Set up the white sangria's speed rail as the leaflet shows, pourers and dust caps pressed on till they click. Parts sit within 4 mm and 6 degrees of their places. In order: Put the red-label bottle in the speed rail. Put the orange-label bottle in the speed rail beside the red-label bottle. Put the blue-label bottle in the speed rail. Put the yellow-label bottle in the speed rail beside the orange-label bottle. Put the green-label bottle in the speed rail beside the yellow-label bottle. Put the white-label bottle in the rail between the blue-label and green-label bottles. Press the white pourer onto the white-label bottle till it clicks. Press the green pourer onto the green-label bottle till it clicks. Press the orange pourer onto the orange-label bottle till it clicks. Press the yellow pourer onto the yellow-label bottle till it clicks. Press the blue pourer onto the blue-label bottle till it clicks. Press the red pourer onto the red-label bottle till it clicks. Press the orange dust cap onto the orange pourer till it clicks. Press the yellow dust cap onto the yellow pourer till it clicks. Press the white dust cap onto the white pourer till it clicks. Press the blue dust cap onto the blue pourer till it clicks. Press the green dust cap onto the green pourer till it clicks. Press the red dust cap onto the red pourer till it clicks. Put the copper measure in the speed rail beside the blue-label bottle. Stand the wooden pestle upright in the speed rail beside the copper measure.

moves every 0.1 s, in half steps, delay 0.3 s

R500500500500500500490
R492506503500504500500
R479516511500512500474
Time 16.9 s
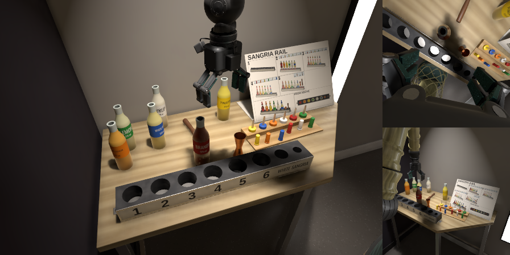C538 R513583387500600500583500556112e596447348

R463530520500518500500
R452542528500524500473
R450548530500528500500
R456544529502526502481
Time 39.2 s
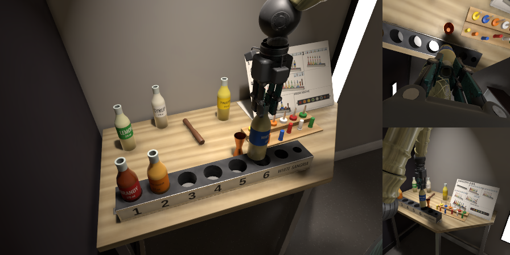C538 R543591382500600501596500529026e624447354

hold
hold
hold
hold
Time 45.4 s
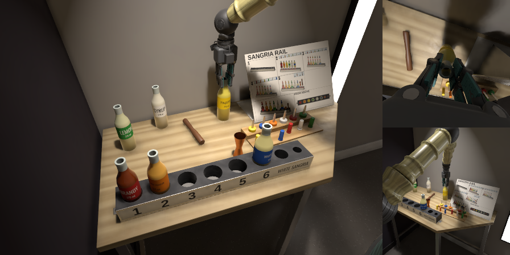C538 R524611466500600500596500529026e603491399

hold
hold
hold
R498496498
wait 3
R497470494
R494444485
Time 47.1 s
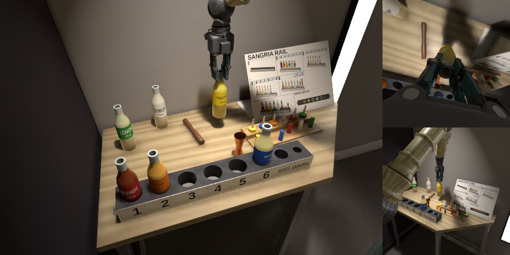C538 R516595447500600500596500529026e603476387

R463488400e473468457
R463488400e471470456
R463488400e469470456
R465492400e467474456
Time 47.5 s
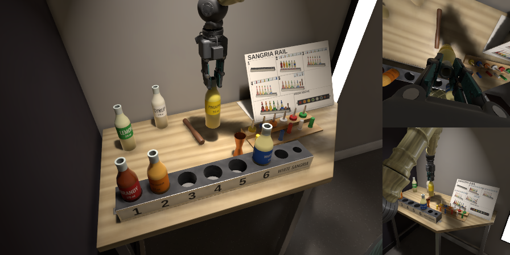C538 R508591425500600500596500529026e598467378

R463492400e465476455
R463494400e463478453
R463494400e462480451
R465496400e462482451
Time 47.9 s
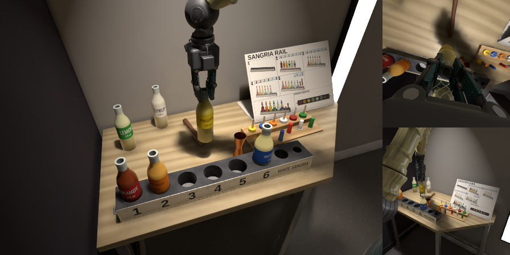C538 R500590403500600500596500529026e591460368

R463496402e461484453
R466498410e463488457
R475502431e471494466
R483504454e479498479
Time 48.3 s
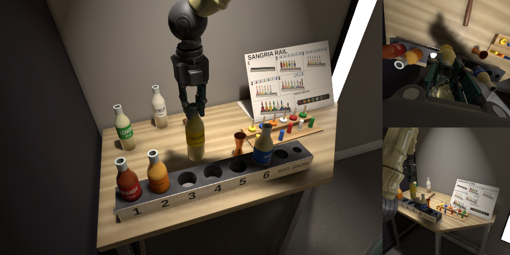C538 R491590380500600500596500529026e583456357

R490502477
R494502489
hold
R500496498
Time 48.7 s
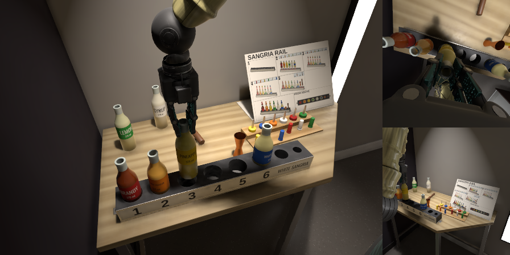C538 R486591365500600500596500529026e576454349

hold
hold
hold
hold
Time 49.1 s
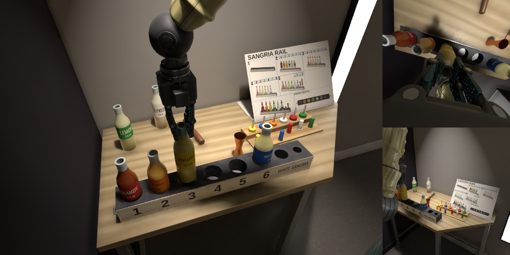C538 R485592363500600500596500529026e575454349

hold
hold
R502496500
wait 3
R498510500
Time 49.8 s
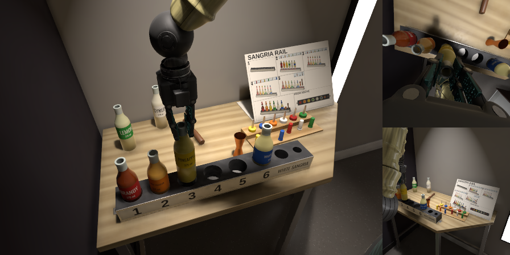C538 R485592363500600500596500529026e575454349

R498522502
R498526502
R500524500
R502532498
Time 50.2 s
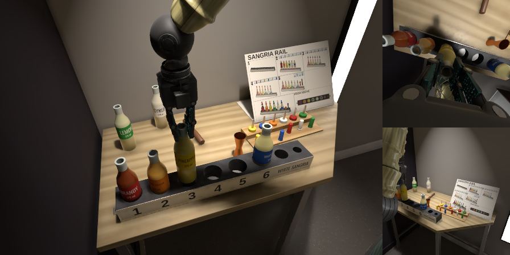C538 R485594363500600500596500529026e574454349

R502544500
R500546500e472522512
R500540500e476520514
R502528500e481516507
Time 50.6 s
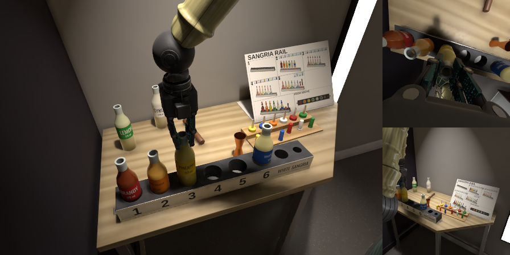C538 R485601364499600500596501529026e570457350

R502518498e488510504
R500506498
hold
hold
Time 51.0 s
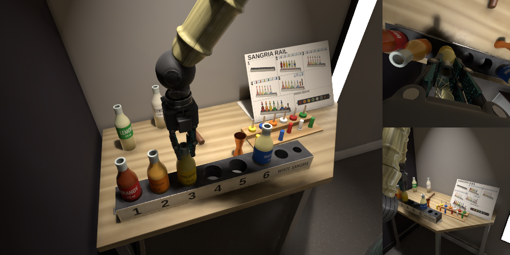C538 R485610364500600500596500529026e564461352

R500506500500500500526
hold
R500502500
R502492500500500500505
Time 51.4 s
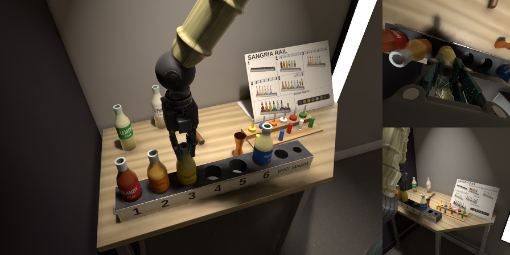C538 R485610364500600500596500529026e564461352

R502468498
R496444501
R480428517
R463426534
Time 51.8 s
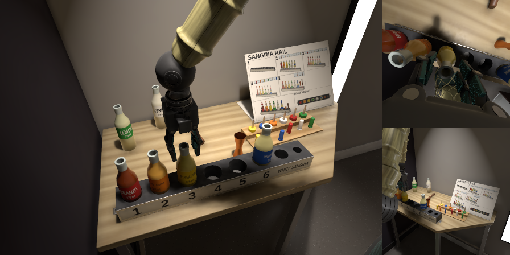C538 R485610364500600500596500529054e564461352

R441446553e500516524
R425470566e475536536
R418488573e457548535
R416498573e450554532
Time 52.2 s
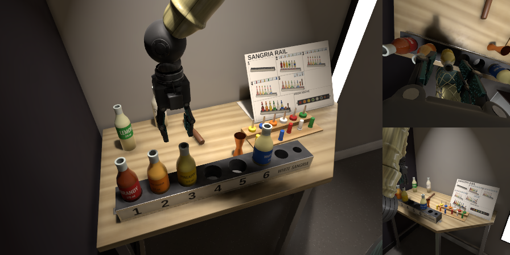C538 R479594369500600500596500529054e570458351

R416504571e446558530
R418506571e444562531
R418510573e442568529
R418514573e439574525
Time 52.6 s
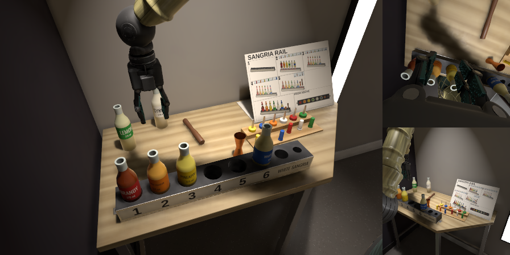C538 R461592385500600499596500529054e562468359

R418516571e439580521
R418516571e436588518
R420516571e436596516
R423516566e435600510
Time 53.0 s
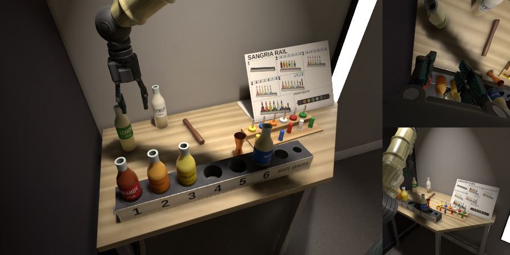C538 R443594401501600499596500529054e549483366

R439514552e448586504
R458510533
R476506518
R487504510
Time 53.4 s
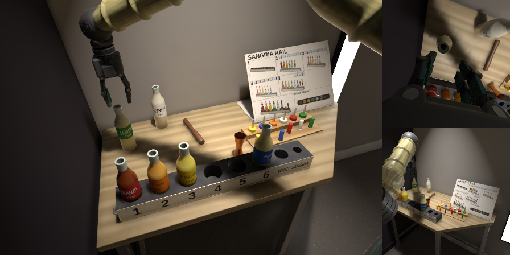C538 R428596415501600499596500529054e535504370

hold
hold
hold
hold
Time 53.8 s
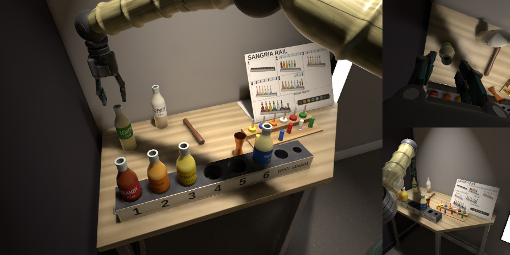C538 R422598420500600499596500529054e529515370

hold
R500516502
R501532504
R501546504
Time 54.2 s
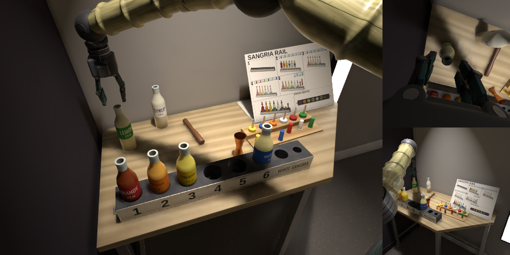C538 R422598420500600500596500529054e529515370

R500550502500500500490
R500544500
R500530498
R500514498
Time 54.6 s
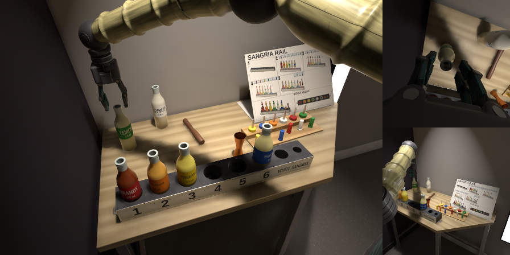C538 R422606421500600499596500529054e528518370

hold
R500500500
R500500500500500500460
R500500500500500500460
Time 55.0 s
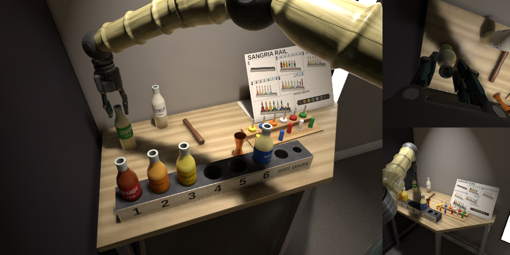C538 R422612421500600500596500529044e527521371

R500500500500500500460
R500500500500500500470
hold
hold
hold
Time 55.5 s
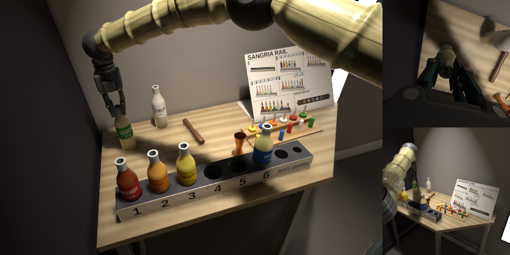C538 R422612421500600500596500529026e527521371

hold
R504474497
R512448496
R537428492e541428506
R565424486
R585432485
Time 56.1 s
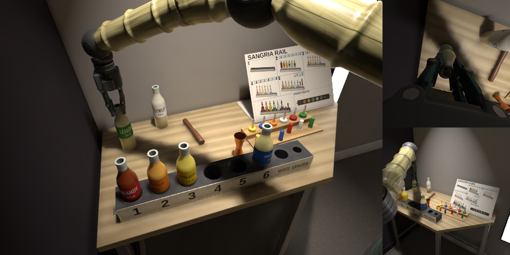C538 R422611421500600499596500529026e527520371

R592446482
R594456480
R596462477e581418502
R597466471e581424498
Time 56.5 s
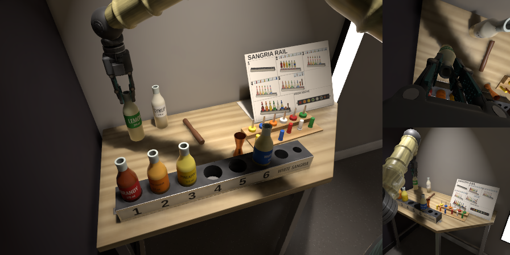C538 R437595418499600500596501529026e540500372

R596472465e577430490
R593478458e575434485
R590482450e570438481
R586488442e565442478
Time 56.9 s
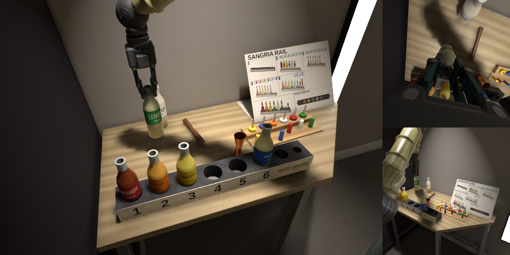C538 R455589413499600500596501529026e558481372

R584494437e559448475
R577500432e550452470
R572504426e544458467
R570508425e539462466
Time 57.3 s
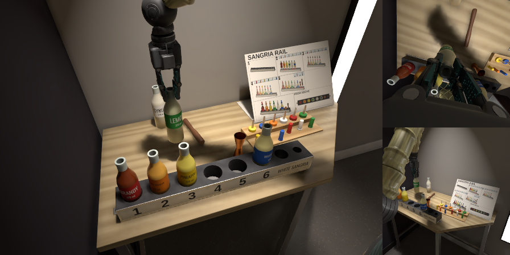C538 R477587401499600500596501529026e574467367

R568510425e535464464
R564510426e531466465
R558508431e525472468
R545506449e518480475
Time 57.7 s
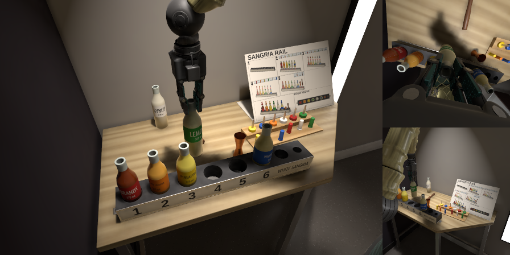C538 R493589385499600500596501529026e584457360

R529504467e512488484
R515502481e507494491
R506498489e503498495
R503496493
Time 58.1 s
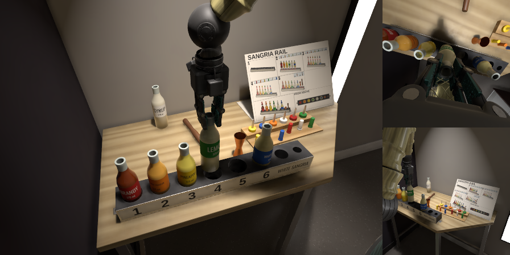C538 R504591372500600500596500529026e590451353

R502496498
hold
hold
hold
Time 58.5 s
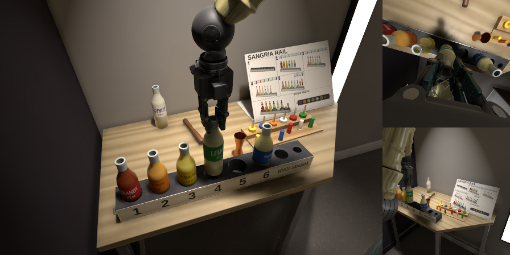C538 R506592369500600500596500529026e591450352

hold
R498510500
R498526502
R498536502
R500540500
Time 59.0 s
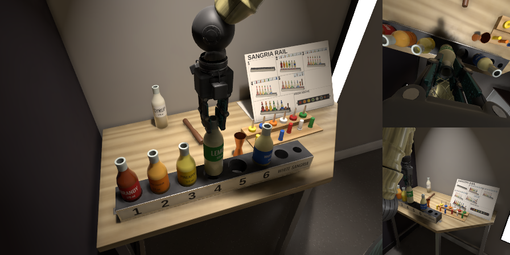C538 R506592369500600500596500529026e591450352

R500548498
R500554498e462522514
R500542500e469520511
R502526500e481512507
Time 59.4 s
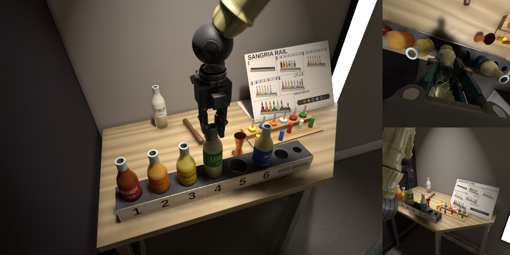C538 R505599370500600500596500529026e585452353

R502508498e492506503
Re498502500
R500502500500500500500
hold
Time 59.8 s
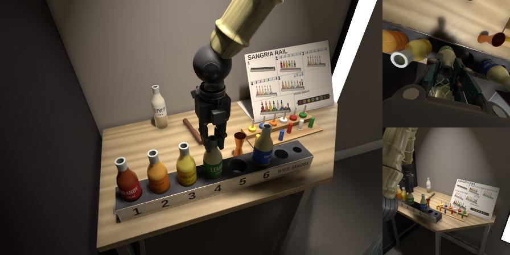C538 R505610370500600500596500529026e578456356

R502504500500500500526
hold
R500502500
hold
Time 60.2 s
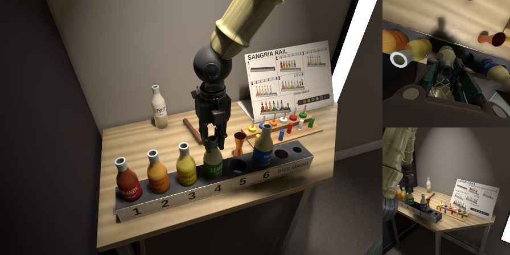C538 R505610370500600500596500529026e578456356

R500490498
R500470498
R498448502
R490430516e546482497
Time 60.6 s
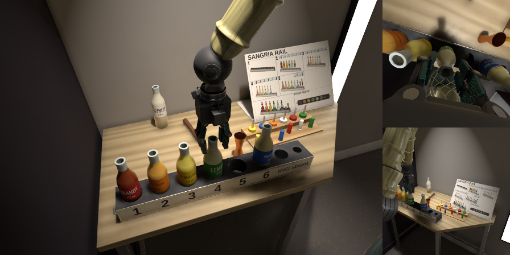C538 R505611370500600500596500529052e578457356

R477426536500500500503e542492510
R463444560e520508523
R451468578e495524535
R444486585e478536542
